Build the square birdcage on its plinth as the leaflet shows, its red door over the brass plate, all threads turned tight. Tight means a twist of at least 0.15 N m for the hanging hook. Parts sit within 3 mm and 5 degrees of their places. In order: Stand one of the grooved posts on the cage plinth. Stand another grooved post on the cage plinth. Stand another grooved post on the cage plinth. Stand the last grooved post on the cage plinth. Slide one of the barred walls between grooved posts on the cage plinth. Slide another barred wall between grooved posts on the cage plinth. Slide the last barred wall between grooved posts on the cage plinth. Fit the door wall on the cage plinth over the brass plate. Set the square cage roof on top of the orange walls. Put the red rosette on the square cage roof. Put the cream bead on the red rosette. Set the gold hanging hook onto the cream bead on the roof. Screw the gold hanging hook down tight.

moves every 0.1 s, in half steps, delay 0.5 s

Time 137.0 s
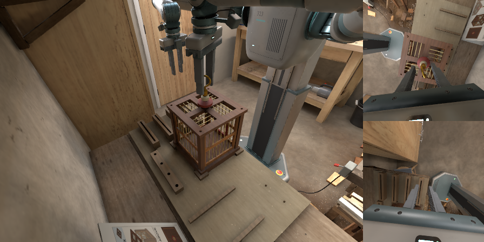C541 R485598458500600500583500555032e472521542 L513576375500600500461500408054e576506319

L503498500501364502500
L503498500500364500500
L504498499500364500500e504464519
L503498500500366500500
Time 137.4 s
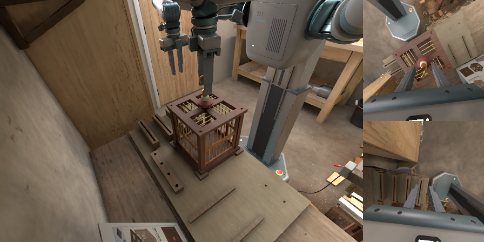C541 R485598458500600500583500555032e472521542 L513576375500600500529500404054e577501320

L503498500500368500500
L503498500500378500500e504464522
L503498500498396501500
L504498499498432501500
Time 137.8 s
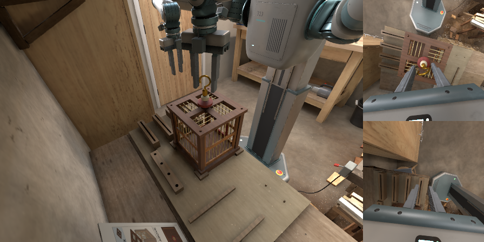C541 R485598458500600500583500555032e472521542 L513576375500600500593500463054e578494323

L503498500500466500500
hold
L502498499501498502500
hold
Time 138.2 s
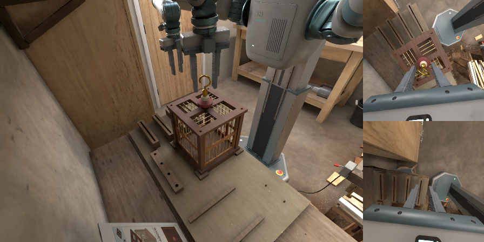C541 R485598458500600500583500555032e472522542 L513576375501600500596499529054e579488326

hold
hold
L504498502500500500460
L503498500500500500460
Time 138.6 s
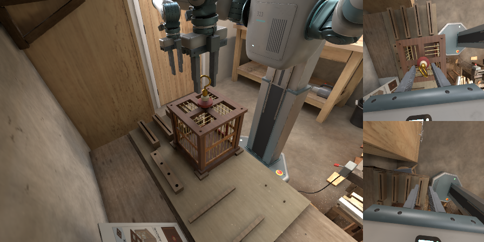C541 R485598458500600500583500555032e472522542 L513576375501600500583499556054e579485328

L503498500500500500460
L503500500500500500493
hold
hold
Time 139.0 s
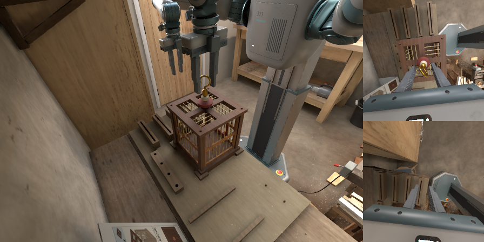C541 R485598458500600500583500555032e472522542 L513576375500600500583500556054e580485328

hold
hold
hold
hold
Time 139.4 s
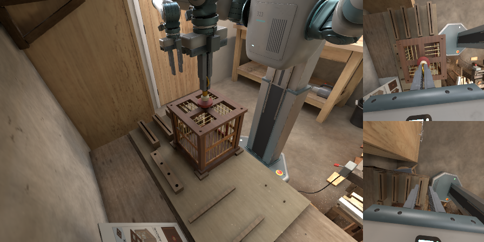C541 R485598458500600500583500555032e472522542 L513575375500600500583500556006e580485328

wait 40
L503500500500516500500
L503500500500546500500
L503500500500580500500
L503500498500610500500e490536480
L503500498500626500500
L504500499500634500500
L503500500500634500500
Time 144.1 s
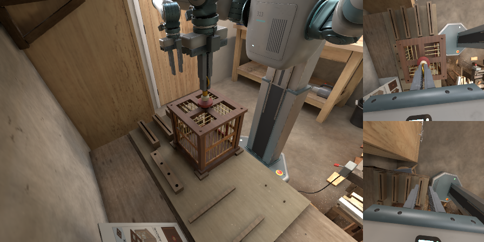C541 R485598458500600500583500555032e472522542 L513575375500600500583500555006e580486328

L503500500500634500500e488542484
L503500500500636500500
L503500500500636500500
L503500500500636500500e490538487
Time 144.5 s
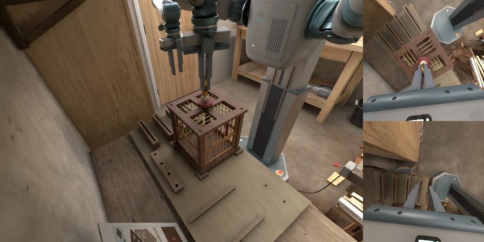C541 R485598458500600500583500555032e472521542 L513576375500600500600500493006e578492324

L503500500500634500500
L503500500500634500500
L503500500500636500500e490536490
L503500500500636500500
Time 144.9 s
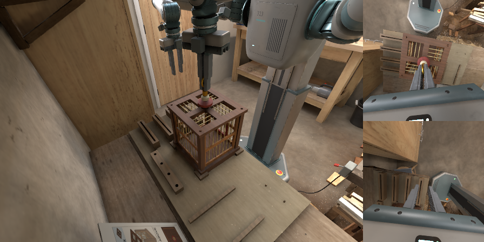C541 R485598458500600500583500555032e472521542 L513576375500600500565500424006e577499321

L503500500500636500500
L503500500500636500500e491530494
L503500500500636500500
L504500499500636500500
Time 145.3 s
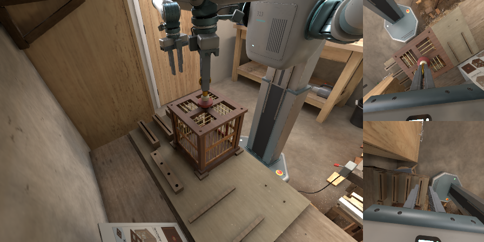C541 R485598458500600500583500555032e472521542 L513576375500600500492500400006e576505319

L504500499500634500500
L502500499500634500500e491532494
L502500499500634500500
L503500500500636500500
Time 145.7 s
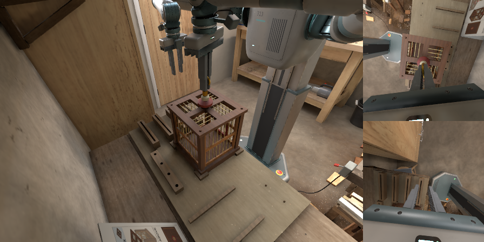C541 R485598458500600500583500555032e472522542 L513576375500600500423500437006e575510318

L503500500500636500500e492524499
L503500500500636500500
L503500500500636500500
L503500500500636500500
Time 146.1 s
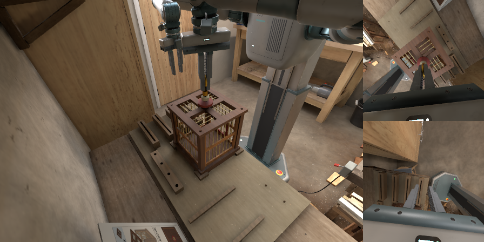C541 R485598458500600500583500555032e472521542 L513576375500600500401500510006e573515317

L503500500500636500500e492526499
L503500500500628500500
L503500500500616500500
L503500500500588500500
